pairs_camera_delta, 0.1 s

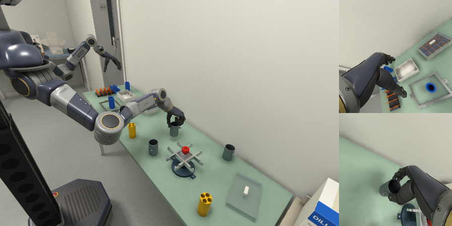R 31 65 932, -5 86 51, 91 -17 37, 44, tips 15 16 124, 24 76 125, 6 76 125, -9 40 60, -21 40 55. L -437 -332 1223, -5 86 51, -78 29 -56, 96, tips 15 12 123, 21 -106 124, 4 -106 125, -13 -107 122, -28 -104 102. Base. Camera 657, 5 -86 -51

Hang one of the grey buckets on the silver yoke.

R: position x=+3 y=-43 z=-30 rotation rx=-0.4 ry=+5.3 rz=+3.2 grip=-15 thumb thumb_x=+2 thumb_y=+24 thumb_z=-5 index index_x=-2 index_y=-14 index_z=-2 middle middle_x=-1 middle_y=-13 middle_z=-3 ring ring_x=-1 ring_y=+1 ring_z=-3 little little_x=+0 little_y=+0 little_z=-1 | L: position x=+0 y=+0 z=+0 | base forward=+0 left=+0 turn_left=+0.0
